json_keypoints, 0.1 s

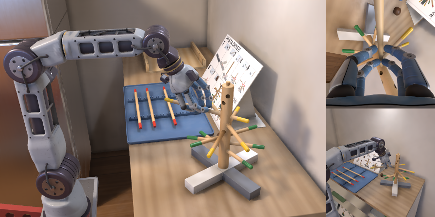R 788 -74 229, 52 -5 -85, 65 67 35, 13, tips 18 -14 147, 18 15 148, -18 9 146, -18 -8 146. Camera 568 -958 722, 10 87 -48, 99 -13 -4
{"arm": {"points": [725.6, -67.5, 331.4, 777.0, -84.9, 223.1, 798.5, -62.5, 234.8], "thumb": [18.4, -14.0, 147.2], "index": [18.4, 15.2, 147.9], "middle": [-18.4, 9.1, 146.1], "ring": [-18.4, -8.3, 146.1]}}

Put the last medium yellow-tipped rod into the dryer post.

{"arm": {"points": [707.6, -50.7, 329.6, 755.8, -71.2, 219.5, 783.5, -42.4, 234.6], "thumb": [18.3, -19.4, 146.2], "index": [18.4, 18.8, 146.8], "middle": [-18.4, 16.7, 146.1], "ring": [-18.4, -17.0, 146.2]}}
